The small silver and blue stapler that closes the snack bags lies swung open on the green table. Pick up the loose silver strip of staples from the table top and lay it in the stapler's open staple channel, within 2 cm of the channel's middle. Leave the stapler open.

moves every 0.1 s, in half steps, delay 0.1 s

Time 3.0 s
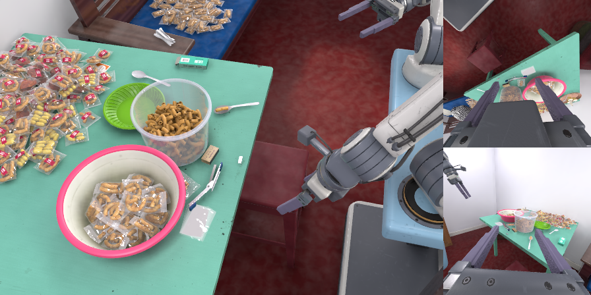C552 R575701506413507452452503588080e628624522 L524698372466590527433497426080e601596374

hold
R496504498502498496500 L499504506499504497500
R489512495505496494492 L498512514499508493494
R476526489511488485500 L495526531498518486500
R461540484516482479493 L492542547495528478493
R446556478525474470500 L488558569492540470500
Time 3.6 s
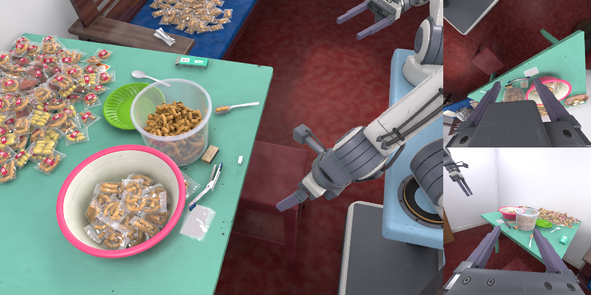C552 R572704504416515448448502585065e624623522 L524701376474592528427500431067e595595371

R433570474532468464492 L485574586488550464493
R426578470539464463500 L482584597482556463500
R423584471544464463491 L480590601478560466493
R421586470545464464500 L477590602473558472500
R420586474548464467491 L475590603471556478493
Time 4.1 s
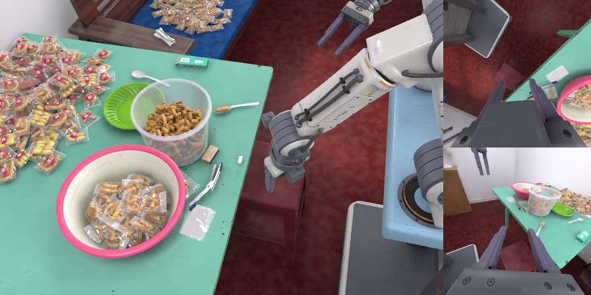C552 R558719499437548439429497570048e603619516 L520717395507598519409514461053e564601375

R415586474549464470500 L470590603469554486500
R412588475552464473491 L468592604468552492493
R411588474553466476500 L466592603470548499500
R408588475553468480491 L466590603469546505492
R411584479550472483500 L463588604471542511500
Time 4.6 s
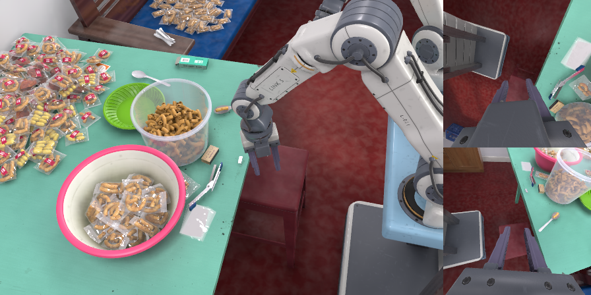C552 R540737493464578449413491548021e580619505 L513735415516598493401515492031e545617397

R416578481548476487500 L462588606473540516493
R429564483540482490500 L461586603476536520500
R444548488531488495500 L462584597477532520500
R464530492519494498500 L464574583482526520500
R482516496512496499500 L467562566488520516500
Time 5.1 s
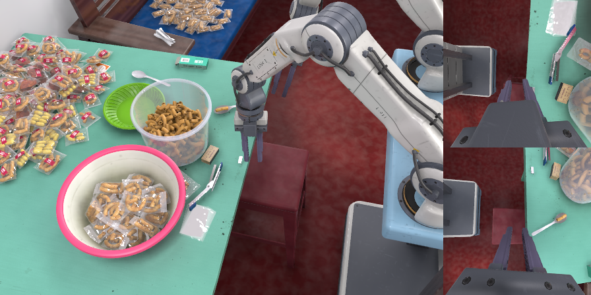C552 R527750490475591467407487533021e565624496 L505753435500596472401505515024e541637420

R492506498 L475546544494514513500
L482530525
L491516511
hold
L497502501500500500500
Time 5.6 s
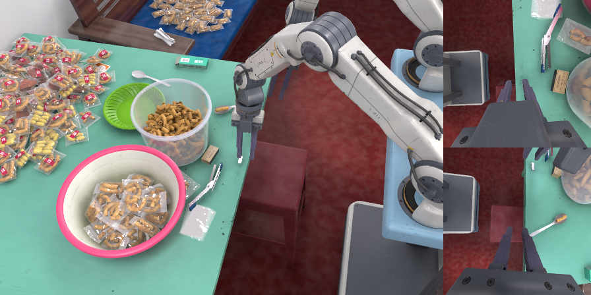C552 R526751490476592469406486532021e564624494 L502759441493595470402500521024e541644425

hold
L500500500
hold
L500500500
L495504502
L489508504500502500500
L484514506
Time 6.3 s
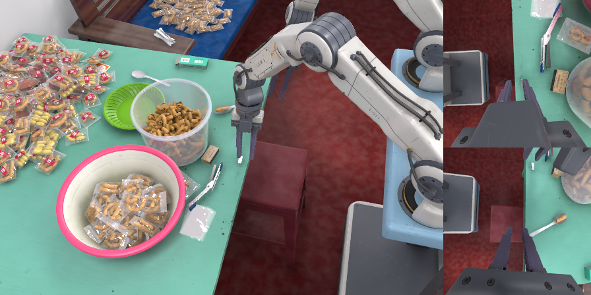C552 R526751490476592469406486532021e564624494 L501759441494595470402500521024e540645425

L481518507
L482520505500502500500
L487518505
L492512503
hold
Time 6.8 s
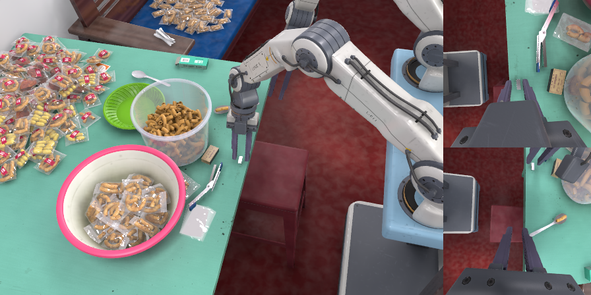C552 R526751490476592469406486532021e564624494 L498763442493595470403500522024e538650426

hold
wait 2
L500504500
L499506502
L497510501
L497510501
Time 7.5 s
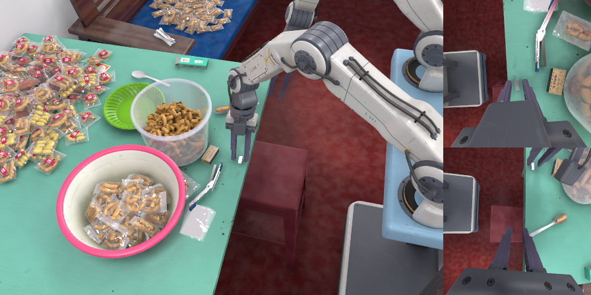C552 R526751490476592469406486532021e564624494 L497764442493595470403500523024e538651426

L498510499
L500508500
L500508500
L500508500
L500508500
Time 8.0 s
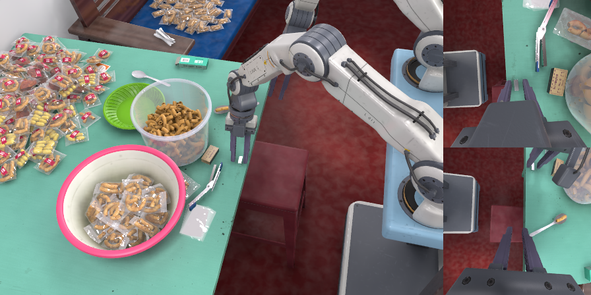C552 R526751490476592469406486532021e564624494 L497766443493595470403500522023e538652426

L500500500
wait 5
L500498500
L500496500502500501496
hold
L501496498500500500496
hold
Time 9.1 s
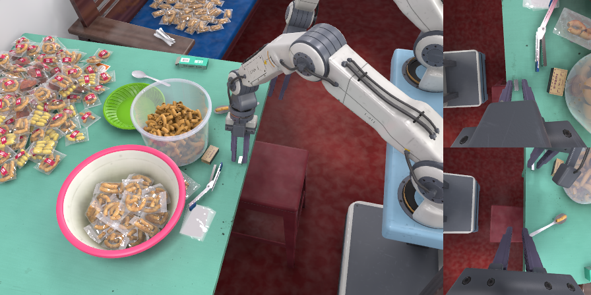C552 R526751490476592469406486532021e564624494 L497765443493595470403500523016e538651426

L500498500500500500496
hold
L500500500500500500497
hold
L500500500500500500497
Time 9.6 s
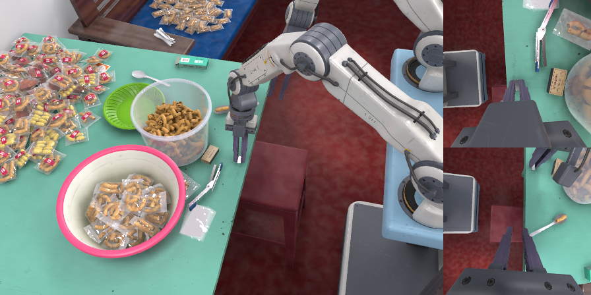C552 R526751490476592469406486532021e564624494 L497765442493595470403500522009e538651426

hold
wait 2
L500494500
L501488498
L502474490
R498500499 L503462479502502501500
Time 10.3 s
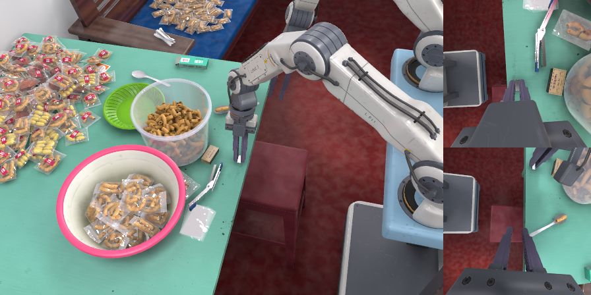C552 R526751490476592469406486532021e564624494 L497763442493595470403500523009e538650425

R493500492 L497452459505504498500
R485502480 L487450437511506496500
R471504462 L473456410516508494500
R457506445 L459464393519508493500
R442506429 L450472380521510492500
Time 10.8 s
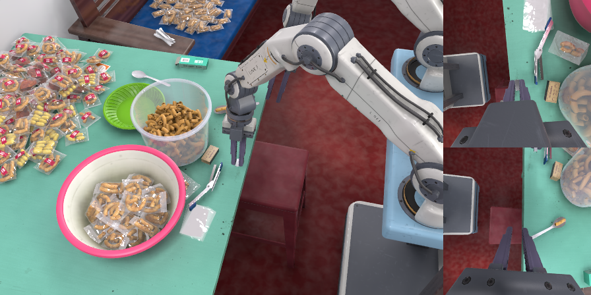C552 R522751485476592469406486532021e562625491 L494755429494597478404500527009e536637414

R431508415 L445474376521510492500
R425508408 L444476373524512491500
R423508405 L442476372523512493500
R421508404 L441476374523512493500
R422508402 L445476380523512493500
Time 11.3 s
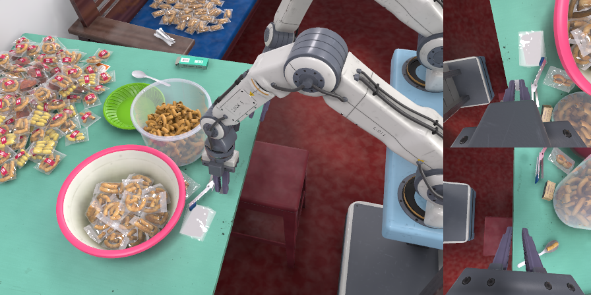C552 R507753467476592469406486532021e553628478 L483750404498600494406501534009e529630392

R422508402 L453478397520510494500
R423510405 L461482416516508494500
R426510411 L475490444511506496500
R434512419 L485494466
R444512435 L494498484
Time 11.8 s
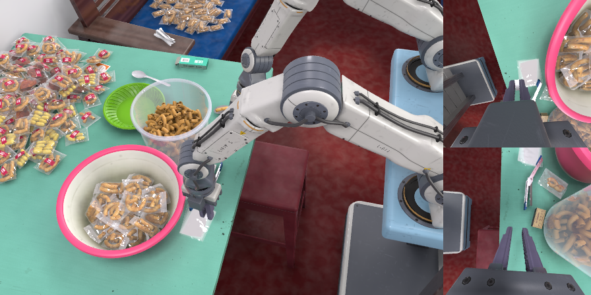C552 R493755448476592469406486532021e547634465 L476747388502600505408500539009e526631379

R457514449
R471512467
R481510478
hold
hold
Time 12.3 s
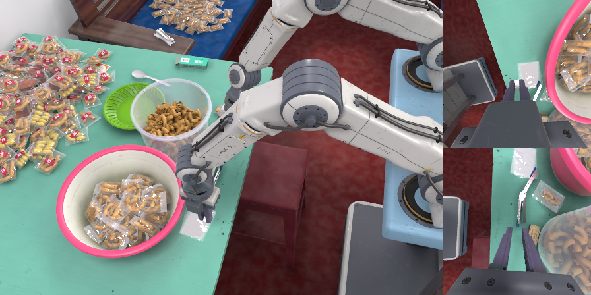C552 R487758441476592469406486532021e544639461 L476746387502600505408500539009e526631378

hold
hold
R498504499
R499508497
R496516494499502502500
R495522491
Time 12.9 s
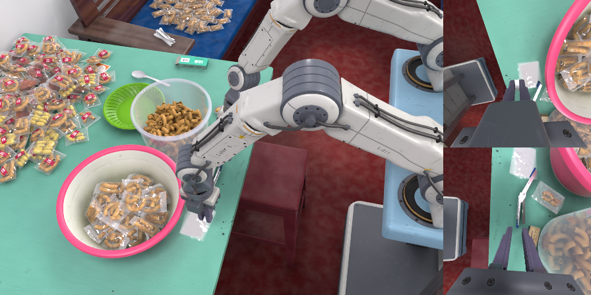C552 R486759440476592469406486532021e543640460 L476746387502600505408500539009e526631378

R493524490
R493524490
R494518493
R495514496
hold
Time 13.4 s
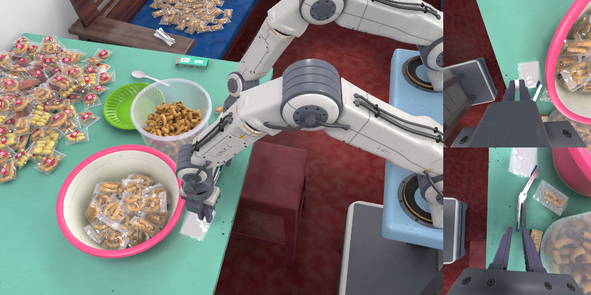C552 R485763439475592469407486533021e542644459 L476746387502600505408500539009e526631378

R498504499
hold
R500500500498500499479
R500500500
hold
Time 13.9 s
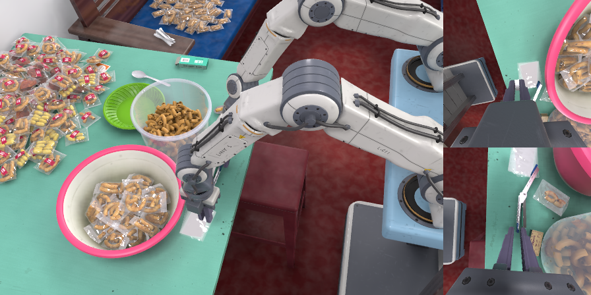C552 R485764439475592468407486533004e541644459 L476746387502600505408500539009e526631378

hold
hold
hold
R500500500502500501500
R500496500505500503500
R500492500511500505500
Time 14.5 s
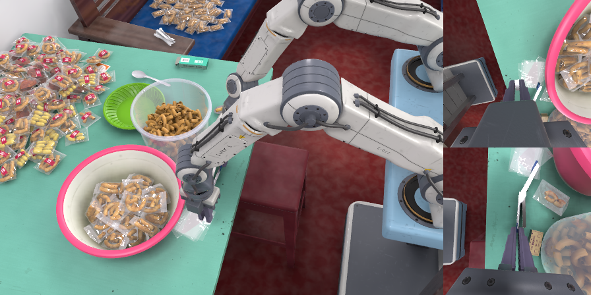C552 R485764439475592469407486533004e541644459 L476746387502600505408500539009e526631378

R500484500519498511500
R498478499526496514500
R498474499531496519500
R496472498533494520500
R496476498527496517500
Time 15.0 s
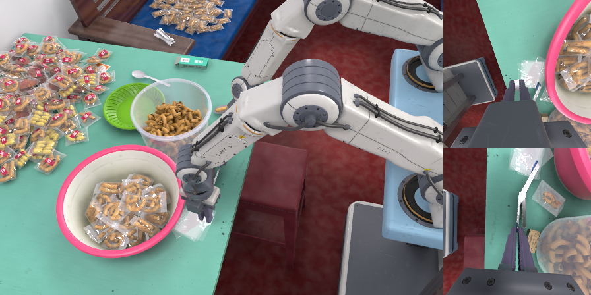C552 R484760439467593482408473528004e545638453 L476746387502600505408500539009e526631378

R496480498522496514500
R502488501517498510500
R503490503516498509500
R500490500515496511500
R499486497518494517500
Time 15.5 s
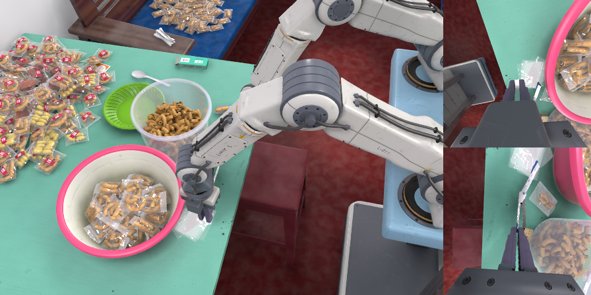C552 R484757439459591495410461521004e547635448 L476746387502600505408500539009e526631378

R496482494522492523500
R497480492527492528500
R497480492529490529500
R500482496530490529500
R500484496530488531500
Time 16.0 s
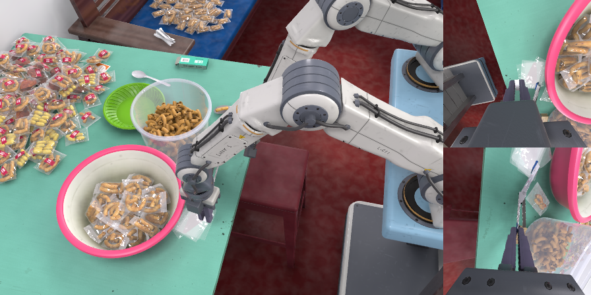C552 R484754438445583507417445509004e549634441 L476746387502600505408500539009e526631378

R500488496527488532500
R500490496526488534500
R499494497524488535500 L500500504
R499496497521488536500 L499502511
R499500497518486537500 L502504529
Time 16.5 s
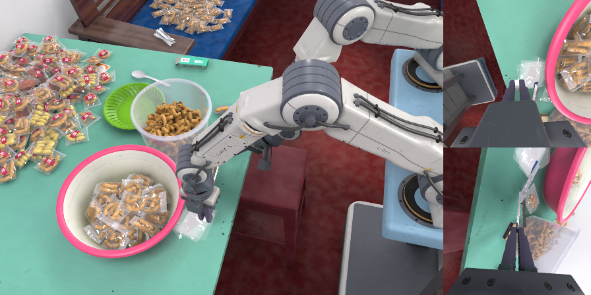C552 R484752437427566516432427490004e549640434 L476746387502600505408500539009e526631378

R501504498517486539500 L502508549
R500508500515486540500 L502512576500502500500
R499512502510486540500 L501518597
R499514502508486541500 L504520612
R499516502505486542500 L503520618
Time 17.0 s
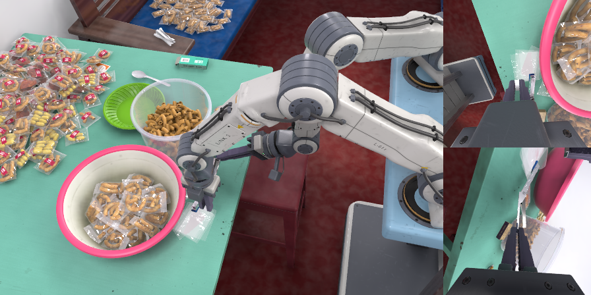C552 R483753437411543514455414477004e544654430 L476749400502600505408500540009e525634387

R499518502501488540500 L505520613
R498518504499488539500 L506520602
R498516504497490536500 L508520583
R501516503496492529500 L507518565
R502512501495494520500 L508516545
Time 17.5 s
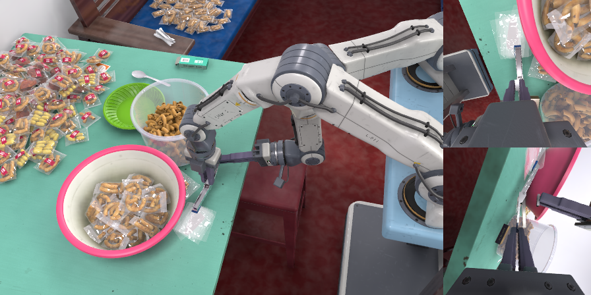C552 R483757438402518506481405474004e539674432 L477753420502600505408500540009e525640398

R501508503497498512500 L508512530
R499504502499498506500 L506508516
R500500500 L503504508502502501500
hold
hold
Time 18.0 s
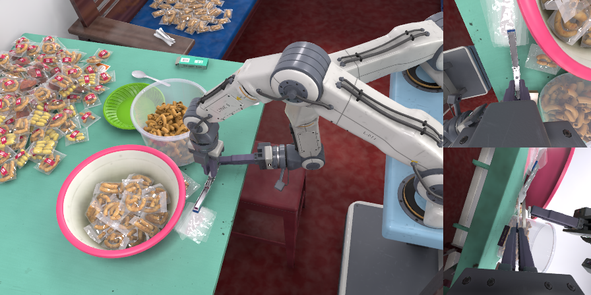C552 R483758438401510504489404475004e539678433 L478755426502600505408500540009e526641401

L500500500
R500500500
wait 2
L502500501499496497500
L501502503
L501504503499494497500
L501504503
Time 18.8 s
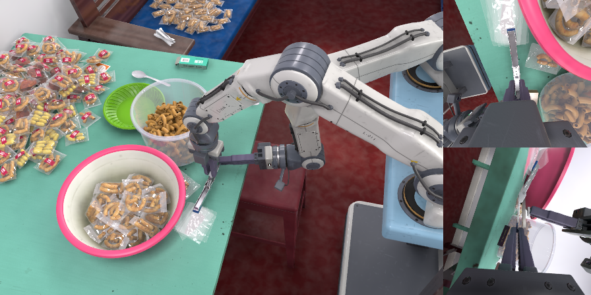C552 R483758438401510504489404475004e539678433 L478755426503600505408501539009e525642401

L501504503501496498500
hold
L502502501500498500500
hold
hold
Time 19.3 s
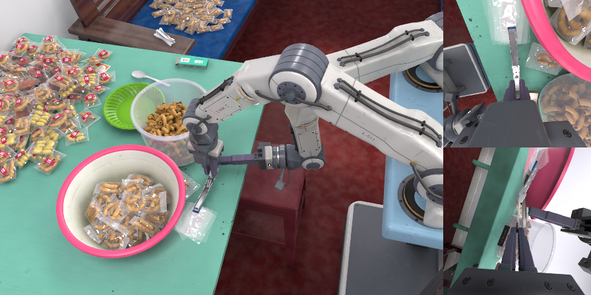C552 R483758438401510504489404475004e539678433 L478756426503600505407501537009e525642401

L500500500
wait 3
L500502500
L499504502
L499506502
hold
hold
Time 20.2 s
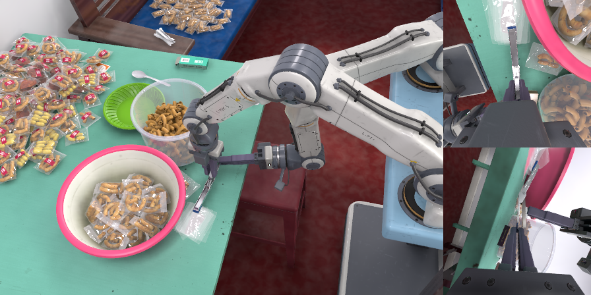C552 R483758438401510504489404475004e539678433 L478757426503600505407501537009e525643401

hold
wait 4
L500500500500500500507
hold
hold
hold
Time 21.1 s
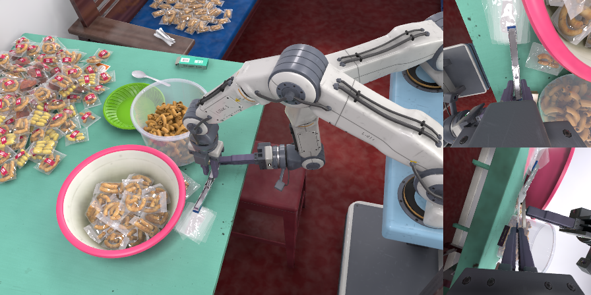C552 R483758438401510504489404475004e539678433 L478757426503600505407501537016e525643401

L499498497
L498496495
L496490489
L494484484
L491480481
L491478481
L492482483
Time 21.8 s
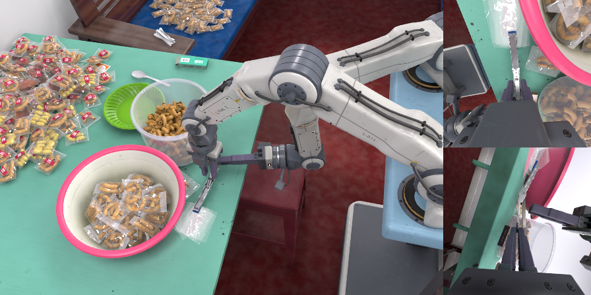C552 R483758438401510504489404475004e539678433 L477754424503600505407501537016e525641399

L495488487
L497494492
hold
hold
hold
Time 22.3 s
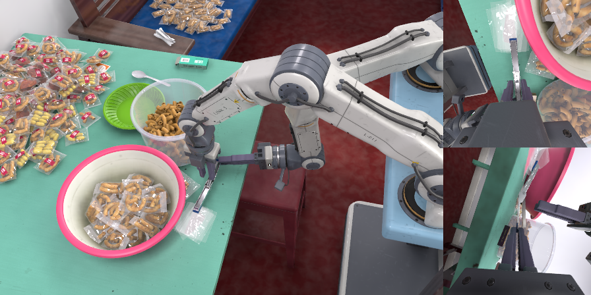C552 R483758438401510504489404475004e539678433 L476752422503600505407501537016e525640398

L500496491
L498492479
L502486457
L507480437500500500508
L520472414
R500498500 L532466396500500500515
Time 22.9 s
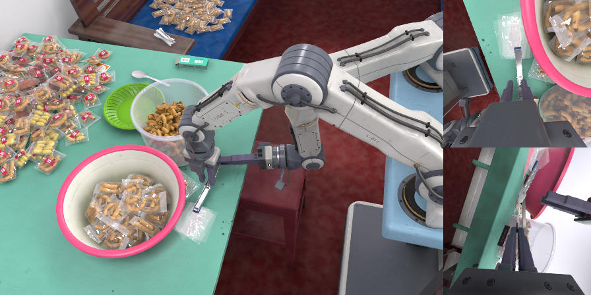C552 R483758438401510504489404475004e539678433 L477749411503600506407501537032e526636393

R500496500499502493500 L547462383
R500492500500504487500 L557460376498500499508
R501488498497506477500 L562460374
R501484498497508468500 L564460375498500499508
R501482498496510461500 L561462387
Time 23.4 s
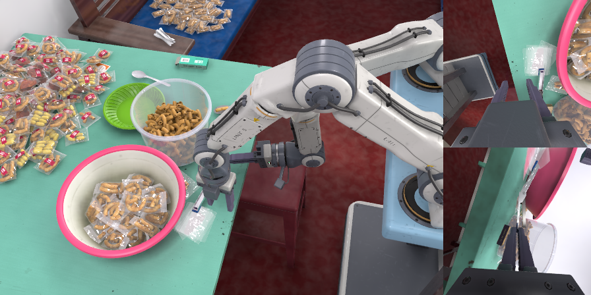C552 R483757438402521506478405476004e540670432 L488742389503600505407501537048e533622379

R503482499494512455500 L553468403
R505486498490514454500 L540476428
R505490498487514452500 L527484451
R505492498482516452500 L515490472
R505494498479516455500
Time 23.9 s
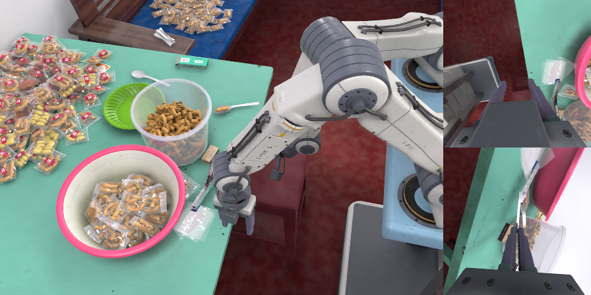C552 R484754438415550512448416485004e545649432 L496737374503600505407501537048e539616371

R505496498476516456500
R505500498475516458500
R504502500473514459500
R504506500472514461500
R504508500469514462500
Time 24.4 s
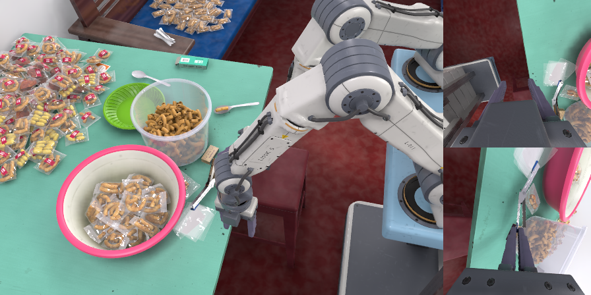C552 R485754437435575510425434505004e549637438 L496737374503600505407501537048e539615371

R504510502469514462500
R504512502467512463500
R505514503467512463500
R505516503466512464500
R504518500463512465500
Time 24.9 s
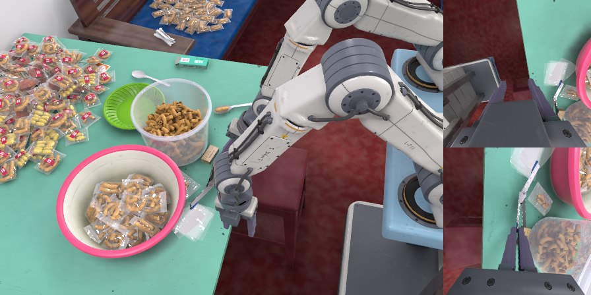C552 R485757438457590496412459524004e548635447 L496737374503600505407501537048e539615371

R503520499462510467500
R502520496460508468500
R502520496462506472500
R503522499465506475500
R503520499472504480500
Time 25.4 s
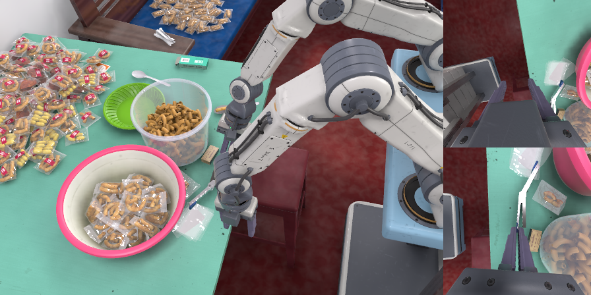C552 R486761438477594475408487537004e543641456 L496737374503600505407501537048e539615371

R502518501480502486500
R500512500488502492500
R500508500
hold
hold
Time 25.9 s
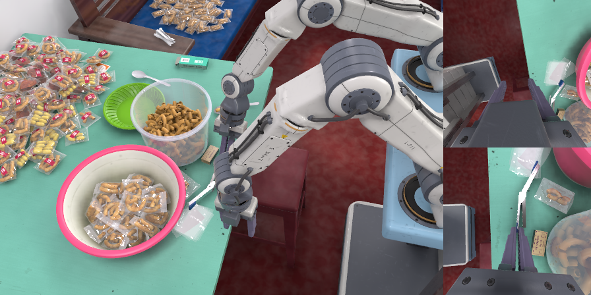C552 R486764438482593467408496539004e541645459 L496737374503600505407501537048e539615371

hold
R500502500500498500515
hold
R501496503
R505488504
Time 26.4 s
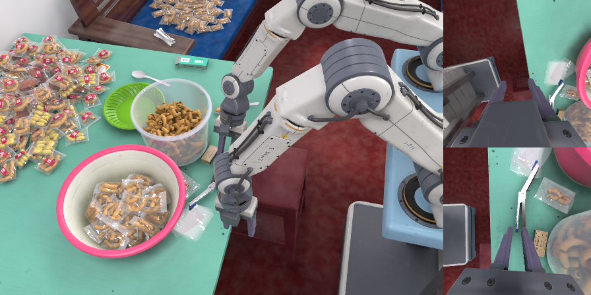C552 R486764438482593466408496538019e541645459 L496737374503600505407501537048e539615371

R510472511 L500500500
R520460518501500498509
R539446529
R560438537501500498511
R581432544500500500500
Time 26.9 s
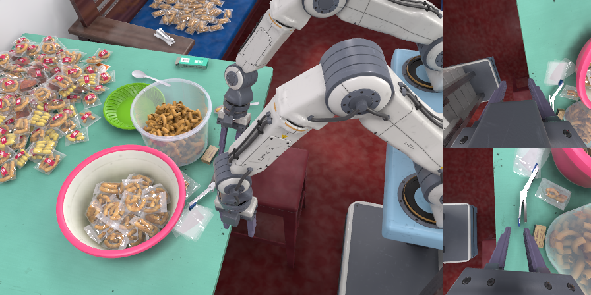C552 R492756442483593467408496538039e545637462 L496737374503600505407501537048e539615371

R595430548500500500509
R595436546
R586446542
R565462530
R544476520
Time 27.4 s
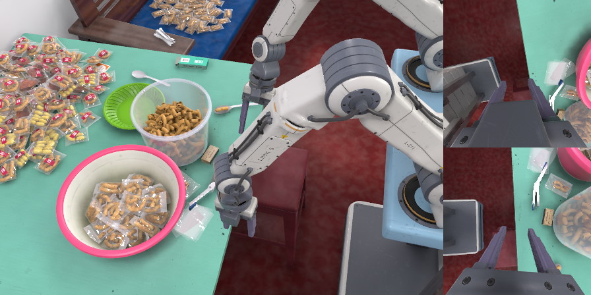C552 R509744451482593467408496538048e557621467 L496737374503600505407501537048e539615371

R522488510
hold
R504498502
hold
hold
hold
